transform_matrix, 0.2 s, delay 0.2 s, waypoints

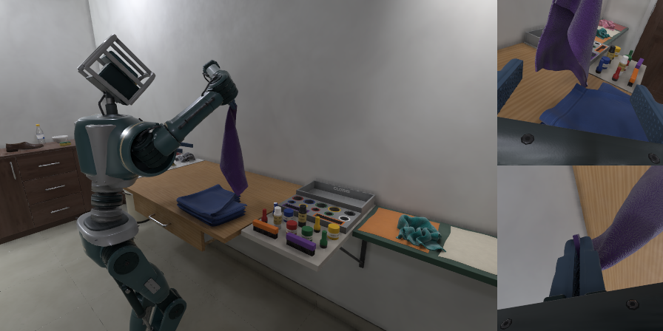R 563 -82 1319, 62 0 -79, -79 -3 -62, 3. L 438 174 1094, 47 -88 -10, -88 -47 -1, 110. Base. Camera -330 -1023 1403, 70 66 -29, 69 -73 -1
right matrix: 0.028 -0.787 0.616 0.563 -0.999 -0.032 0.004 -0.082 0.016 -0.616 -0.788 1.319; gripper: 0.003
left matrix: 0.041 -0.882 0.470 0.438 -0.088 -0.472 -0.877 0.174 0.995 -0.005 -0.097 1.094; gripper: 0.110
base: 0.000 0.000 0.000

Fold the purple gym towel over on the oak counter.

right matrix: 0.026 -0.787 0.616 0.562 -1.000 -0.030 0.004 -0.081 0.015 -0.616 -0.787 1.319; gripper: 0.001
left matrix: 0.040 -0.882 0.470 0.438 -0.087 -0.472 -0.877 0.175 0.995 -0.005 -0.096 1.094
base: -0.028 0.055 0.005
